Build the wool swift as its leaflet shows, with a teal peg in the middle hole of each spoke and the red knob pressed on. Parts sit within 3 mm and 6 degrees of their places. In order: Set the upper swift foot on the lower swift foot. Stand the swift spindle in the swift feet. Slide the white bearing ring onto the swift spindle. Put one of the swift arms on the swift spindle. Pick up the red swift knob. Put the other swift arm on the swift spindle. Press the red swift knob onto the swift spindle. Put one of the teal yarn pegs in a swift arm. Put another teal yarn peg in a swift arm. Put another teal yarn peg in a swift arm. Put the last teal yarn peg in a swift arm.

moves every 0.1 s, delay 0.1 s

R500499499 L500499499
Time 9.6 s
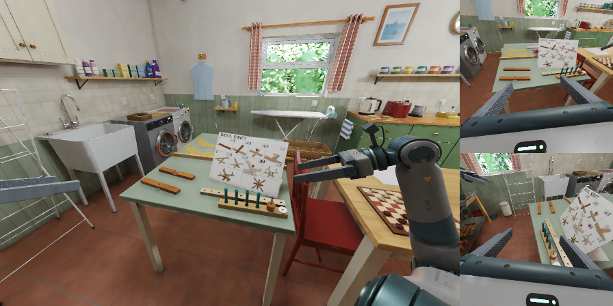C525 R556569359416544533545521587128e634613302 L396558330543540581590482461128e358607239 E470525

R500497499 L500497498
R500492499e500493500 L500492498e500494500
R500484498e500485500 L500485498e501486500
R500476498e500477500 L500476499e501478500
R500469498e501470502 L500469498e500471501
R499465498e502466503 L500465499e499467502
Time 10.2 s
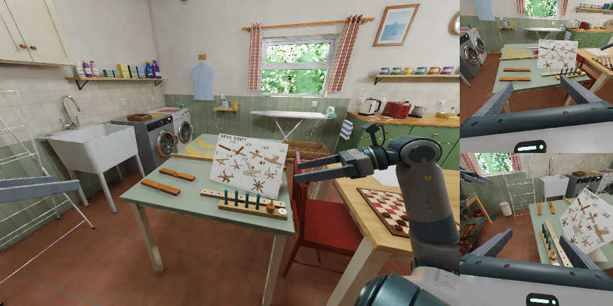C525 R556569359416544532545521587128e634613302 L396558330543540581590482461128e358607239 E470525

R499464499e502465503 L500465499e499467502
R499466499e501467502 L500467499e500469501
R500468499e500469501 L499469498e500470500
R500470498e500471500 L499470498e500471500
R500470498e500471500 L499470498e500472500
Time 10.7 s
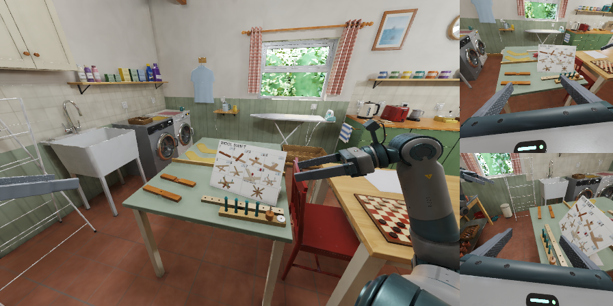C525 R555567359416544532545521587128e635611303 L397557330543540581590482461128e358606239 E470525

R500469498e500471501 L500469498e500471501
R500470498e500471500 L500470499e501472500
R500470499e500471500 L500470499e501472500
R500470499e500470500 L500470499e501471500
R499471498e500471499 L500471498e501473499
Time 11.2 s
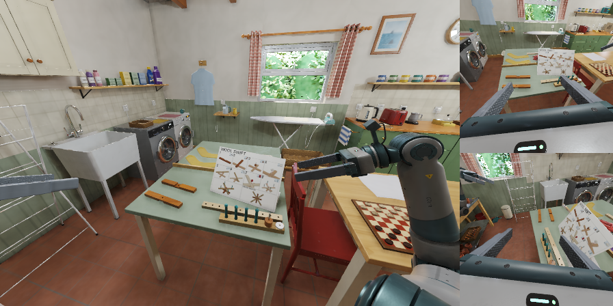C525 R556567359416544532545521587128e635611303 L396557330543540581590482461128e358606239 E470525

R499476498e498475497 L500476498e502476497
R499483498 L500484498
hold
R500496499
hold
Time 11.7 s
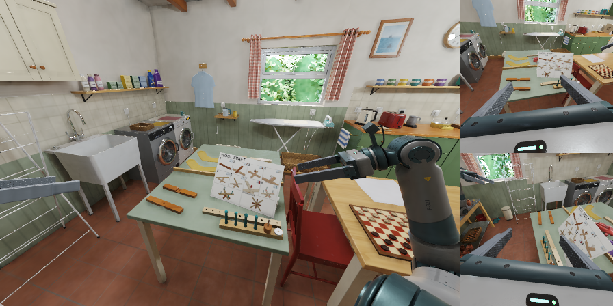C525 R555569359416544532545521587128e634613302 L397559330543540581590482461128e358607239 E470525

hold
hold
R500498498 L499501497500501501500
L498514491498506504500
L497531484496511508493
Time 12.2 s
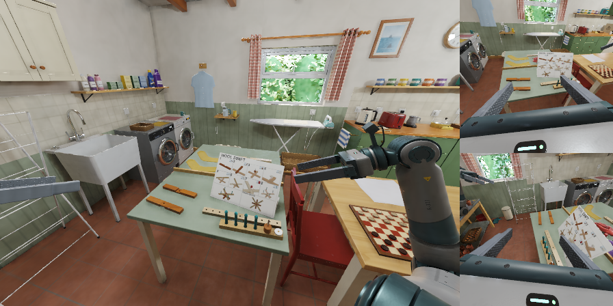C525 R556569359416544532545521587128e634613302 L396559330543540581590482461128e358607239 E470525

L495550476494515512500
L493563470493518514486e498516468
L492571466492518514500e500520465
L491574464492518514488e502521464
L491575464492518513500e503520464
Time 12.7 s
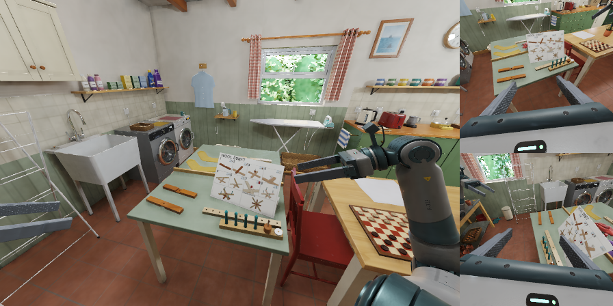C525 R556569359416544532545521587128e634613302 L394580321551554567583492444096e357612229 E470525

L490575464492518513487e503518464
L491575465492517513500e502515463
L490576465492517513488e496505457
L490576465492517513500e495501457
L489576464492517513486e497501461
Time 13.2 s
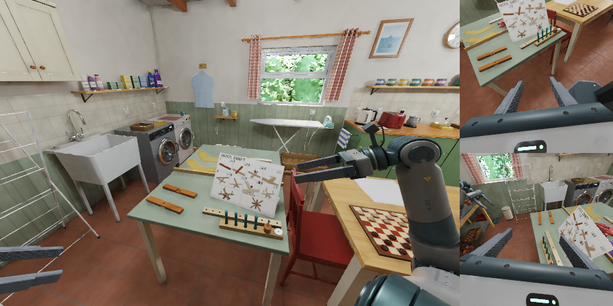C525 R556569359416544532545521587128e634613302 L391609308554569549568499427071e358619214 E470525

L489575465493517513500e502505468
L489575465493517514500e504508473
L490575467493517514500
L490574467492517514500
L491565472492516513500
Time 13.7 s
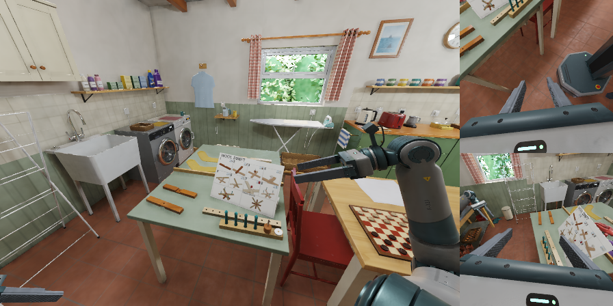C525 R556569359416544532545521587128e634613303 L387639295549582530550502413057e359621200 E470525

L492553478493514511500e500500493
L495534486496510508500e498497496
L497518492
hold
hold
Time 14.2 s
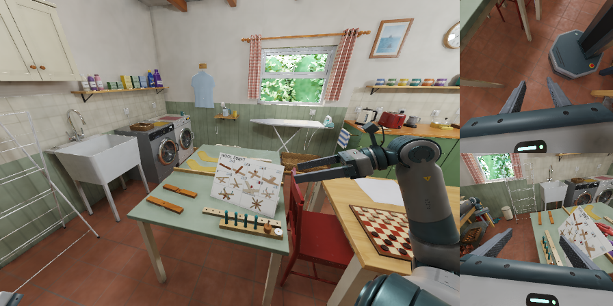C525 R556569359416544532545521587128e634613303 L385655289543589517536500407057e359622196 E470525

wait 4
L500499498
hold
hold
L500499499 B502501498
B507505492
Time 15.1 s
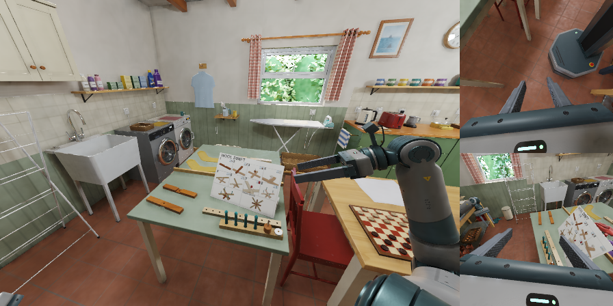C525 R556569359416544532545521587128e634613303 L385656288543589517536501407057e359621196 E470525

B514510483
B522515474
B529520466
B536524459
B542528452
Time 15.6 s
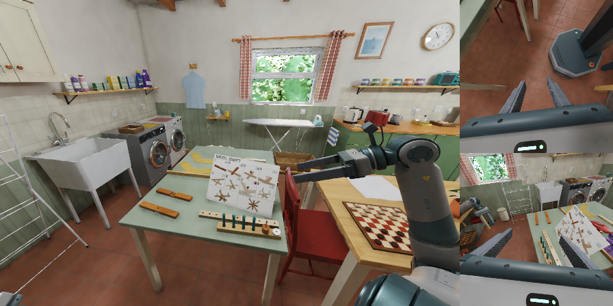C525 R555569359416544532545521587128e634613303 L384655289543589517536501407057e358621197 E470525

B547531445
B552533439
B556535435
B559537433
B560538431
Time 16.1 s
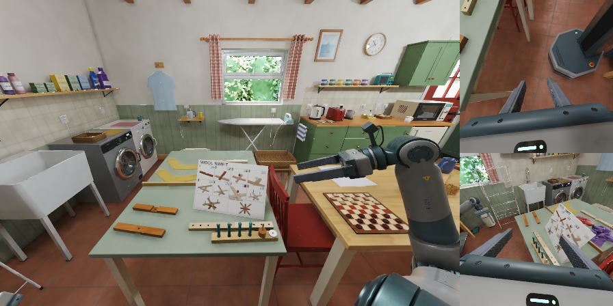C525 R555569359416544533545521587128e634613303 L384655289543589517536501407057e359621197 E470525

B561538430
B560538431
B558537433
B556535435
B552533439
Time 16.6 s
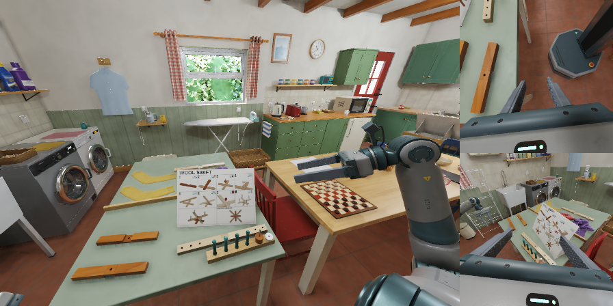C525 R556569359416544533545521587128e635613303 L385656289543589517536500407057e359621196 E470525

B547530445
B542527451
B536524458
B529520466
B521515475
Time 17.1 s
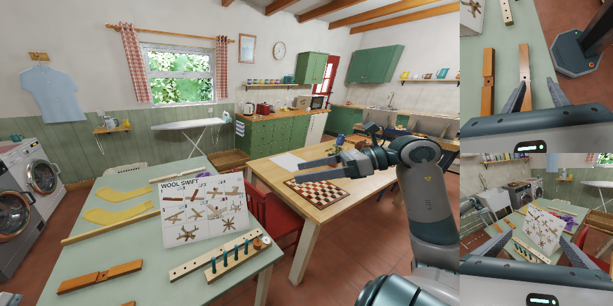C525 R556569359416544533545521587128e635613302 L385656288543589517536500407057e359621196 E470525

B514510483
B507505492
hold
hold
hold
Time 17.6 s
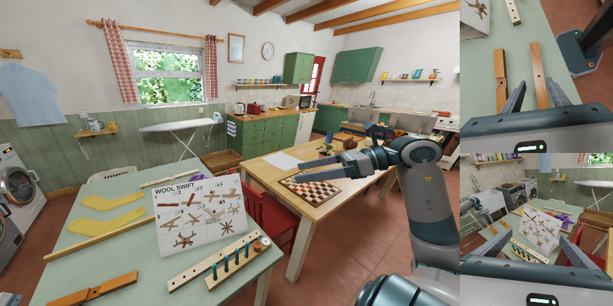C525 R556569359416544533545521587128e635613302 L385655288543589517536500407057e359621196 E470525

hold
hold
hold
hold
hold
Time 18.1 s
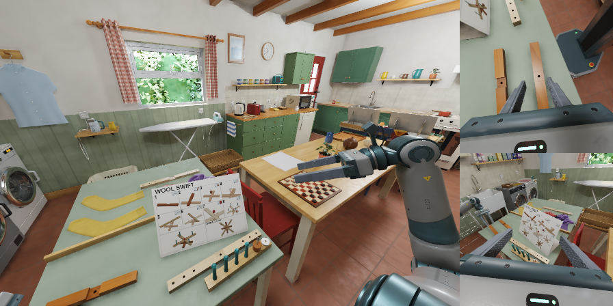C525 R556569359416544532545521587128e635613303 L385655289543589517536501407057e359621196 E470525

E505504
E526519
E553539
E574554
E575554
E554539
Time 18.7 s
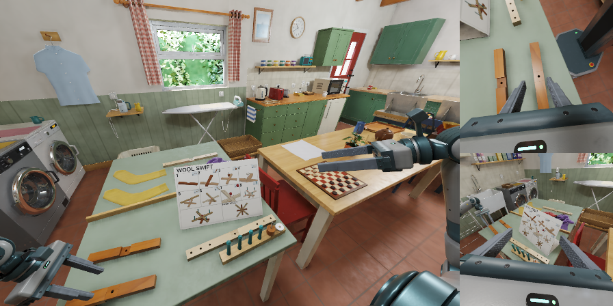C532 R577566349423544546559521578128e645610280 L396653308545589509520501402057e355619221 E479532

hold
hold
hold
hold
hold
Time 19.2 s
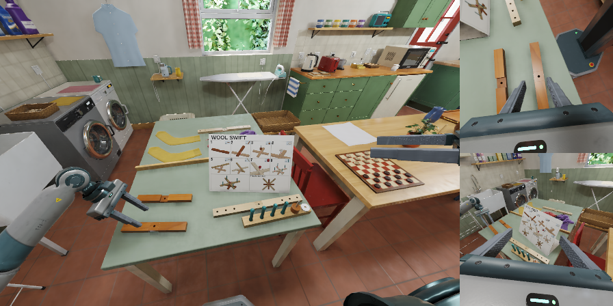C540 R598563333433544560572521566128e652607253 L413650327546589501501501400057e357616250 E490540

hold
L501506495
L503512491
L504517489
L504517489499500501500
L503512492
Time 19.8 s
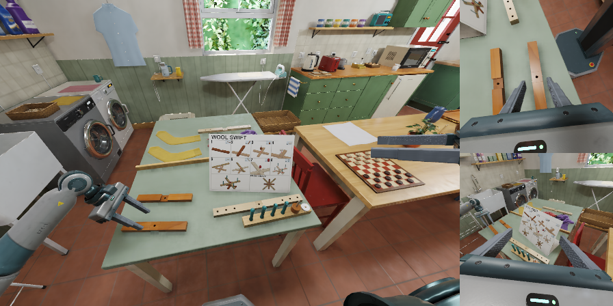C540 R598563333433544560572521566128e652607253 L414653325546589501501500400057e357617248 E490540

hold
hold
hold
hold
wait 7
L493503502501499499500
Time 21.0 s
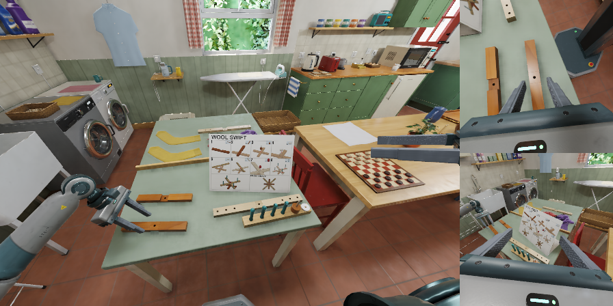C540 R598563333433544560572521566128e652607253 L415656324545589500501500400057e357618246 E490540

L487508504
L487518504
L491526502
L496530500
L499529499
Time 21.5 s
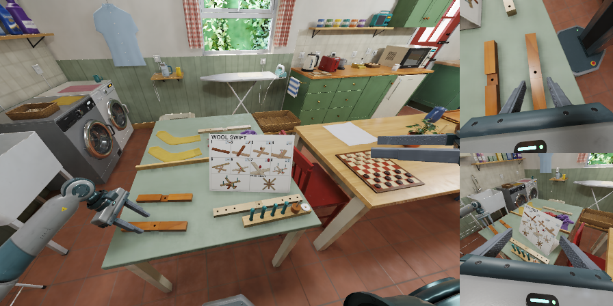C540 R598563333433544560572521566128e652607253 L411661325546589501502500400057e357618245 E490540

L499520499
hold
L500504499
L500501499500500500460
L500500499500499500460
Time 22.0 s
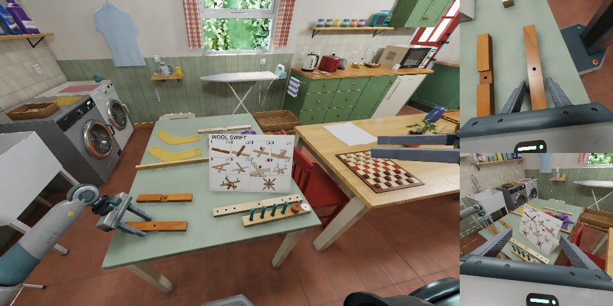C540 R598563333433544560572521566128e652607253 L411668325546589501502500400057e358620243 E490540

L500500499500499500460
L500500499500500500490
L500500499500500500490
L500500499500500500490
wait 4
L500487500500498500500
L500476501500496500500e497496502
L501471504501489500500
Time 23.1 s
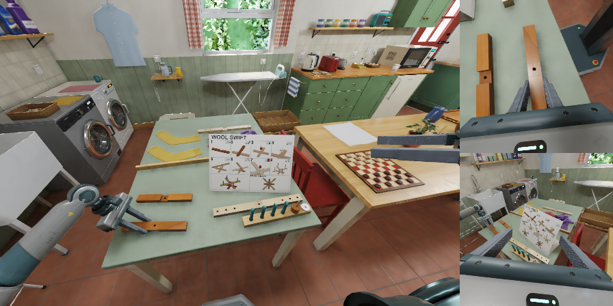C540 R598563333433544560572521566128e652607253 L411668325546589501503500400035e358620243 E490540

L503476507500483500500
L504484511500478499500
L505489514500475499500
L505492516500474499500
L506493516501474499500
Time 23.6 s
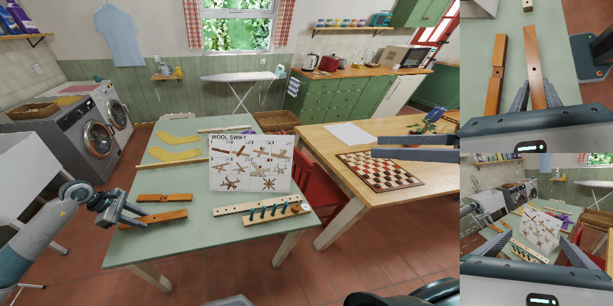C540 R598563333433544560572521566128e652607253 L412660328544589511524500403035e358620242 E490540

L506494516500474499500
L506495516501474499500e512514501
L506495517500474500500
L506496517501474500500
L506496517500474500500
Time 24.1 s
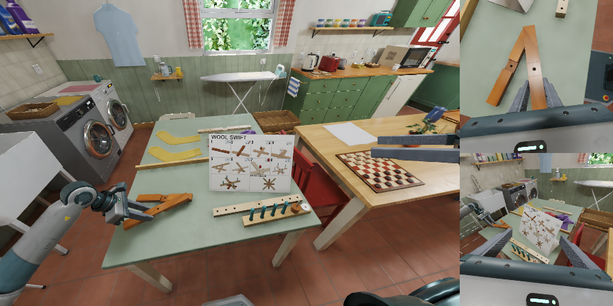C540 R598563333433544560572521566128e652607253 L415658335538589526556500417035e361624242 E490540

L505497517501474499500
L505497517500474499500
L505498516501474499500
L505498516500474500500
L505499516501474500500e526519514
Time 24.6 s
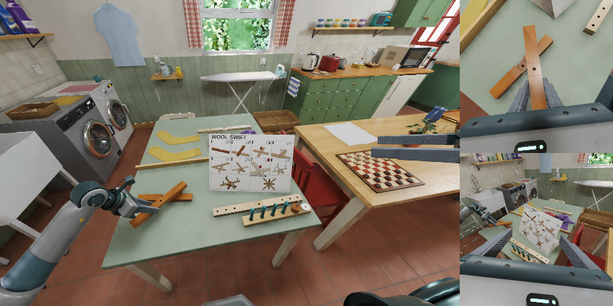C540 R598563333433544560572521566128e652607253 L417657342527589537581500442035e367630245 E490540

L504499515500474500500e528519515
L504501515501474500500
L504501514500474500500
L504503513500474500500e522511517
L503505511500474500500e511502516
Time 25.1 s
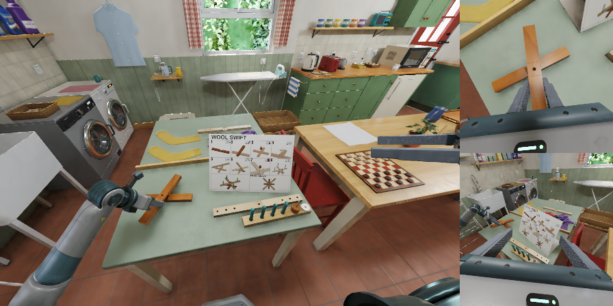C540 R598563333433544560572521566128e652607253 L418658348513589544596500473035e377637250 E490540

L501507509501475500500e501495515
L500505506501482500500e498494510
Le497496506
hold
hold
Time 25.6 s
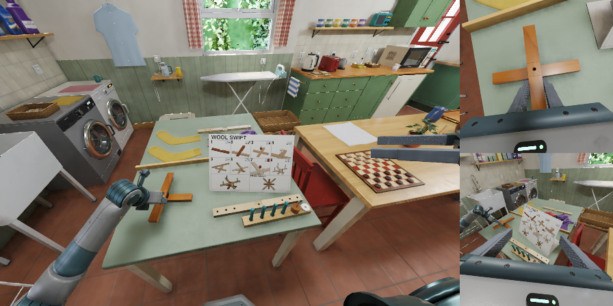C540 R598563333433544560572521566128e652607253 L419660352499589546600500502035e379637255 E490540

hold
hold
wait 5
L500506498
L500513498500499500500
L500515498
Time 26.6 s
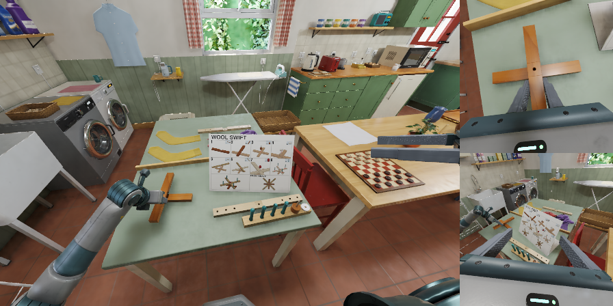C540 R598563333433544560572521566128e652607253 L419661352499589546600500503035e379637256 E490540

L500513499
L499511499
L499510499
L499508499
L499507498
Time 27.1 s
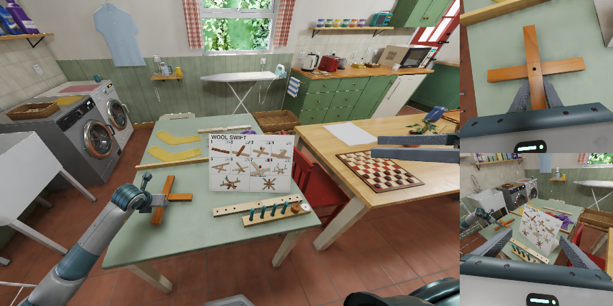C540 R598563333433544560572521566128e652607253 L419666352498589546600500504035e380638253 E490540

L499507498
L499508498
hold
hold
hold
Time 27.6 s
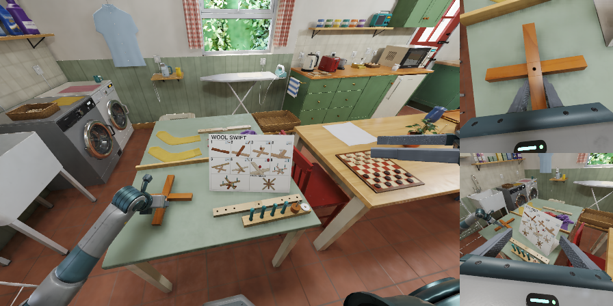C540 R598563334433544560572521566128e652607254 L419667352498588547600500504035e380639252 E490540

L499497498
L499489498
L499481498
L500475499e492488514
L500479499e492489511
hold
